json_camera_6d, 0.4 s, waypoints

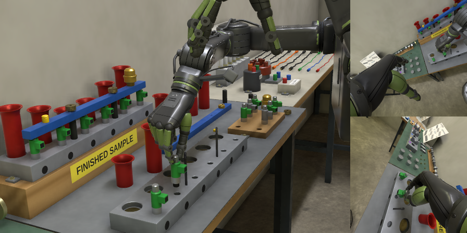R 1 86 1014, 4 95 30, -63 25 -73, 2, tips 15 36 124, 16 59 125, 6 45 62, -10 42 56, -22 42 51. L 93 -105 719, 5 95 31, 97 3 -24, 96, tips 15 12 123, 21 -106 124, 4 -106 125, -13 -107 122, -28 -104 102. Base. Camera 519, -4 -95 -30
{"right": {"position": [0.001, 0.086, 1.014], "rotation": [0.775, 0.158, -0.612, -0.631, 0.254, -0.733], "gripper": 0.002, "thumb": [0.015, 0.036, 0.124], "index": [0.016, 0.059, 0.125], "middle": [0.006, 0.045, 0.062], "ring": [-0.010, 0.042, 0.056], "little": [-0.022, 0.042, 0.051]}, "left": {"position": [0.093, -0.105, 0.719], "rotation": [0.236, -0.307, 0.922, 0.971, 0.031, -0.239], "gripper": 0.096, "thumb": [0.015, 0.012, 0.123], "index": [0.021, -0.106, 0.124], "middle": [0.004, -0.106, 0.125], "ring": [-0.013, -0.107, 0.122], "little": [-0.028, -0.104, 0.102]}, "base": [0.000, 0.000, 0.000]}

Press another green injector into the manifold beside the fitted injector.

{"right": {"position": [0.001, 0.091, 1.016], "rotation": [0.775, 0.159, -0.611, -0.631, 0.253, -0.734], "gripper": 0.000, "thumb": [0.016, 0.050, 0.119], "index": [0.018, 0.047, 0.120], "middle": [0.006, 0.045, 0.062], "ring": [-0.011, 0.042, 0.056], "little": [-0.021, 0.042, 0.051]}, "left": {"position": [0.093, -0.105, 0.718], "rotation": [0.237, -0.307, 0.922, 0.971, 0.032, -0.239], "gripper": 0.096, "thumb": [0.015, 0.012, 0.123], "index": [0.021, -0.106, 0.124], "middle": [0.004, -0.106, 0.125], "ring": [-0.013, -0.107, 0.122], "little": [-0.028, -0.104, 0.102]}, "base": [0.000, 0.000, 0.000]}
